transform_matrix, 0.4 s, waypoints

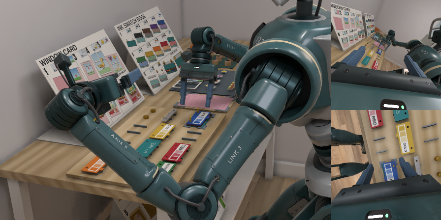R 362 -136 96, 0 43 -90, 100 1 0, 72. L 390 317 311, 8 -99 -7, -94 -10 33, 110. Base. Camera -123 1216 652, 37 -85 -37, -92 -38 -5
right matrix: -0.007 1.000 -0.005 0.362 0.901 0.009 0.434 -0.136 0.434 -0.001 -0.901 0.096; gripper: 0.072
left matrix: 0.336 -0.939 0.078 0.390 -0.043 -0.098 -0.994 0.317 0.941 0.331 -0.073 0.311; gripper: 0.110
base: 0.000 0.000 0.000

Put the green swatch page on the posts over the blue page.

right matrix: -0.008 1.000 -0.005 0.352 0.901 0.010 0.434 0.029 0.435 -0.001 -0.901 0.096
left matrix: 0.336 -0.939 0.078 0.390 -0.043 -0.098 -0.994 0.317 0.941 0.330 -0.073 0.311
